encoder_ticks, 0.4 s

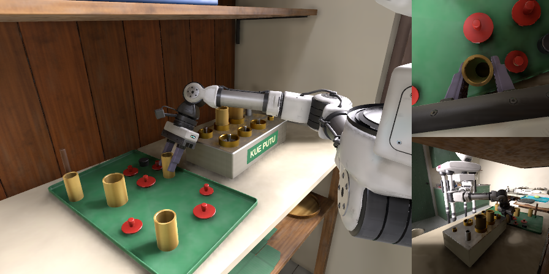R joints 54 89 -86 92 116 -77 121, 775 46 42, -5 53 -84, 100 9 0, 35. Torso joints 531. Base. Camera 154 345 420, 75 -53 -40, -59 -81 -3
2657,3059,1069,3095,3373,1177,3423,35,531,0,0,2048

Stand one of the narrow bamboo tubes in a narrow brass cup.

2672,3073,1090,3106,3387,1159,3434,0,531,0,0,2048
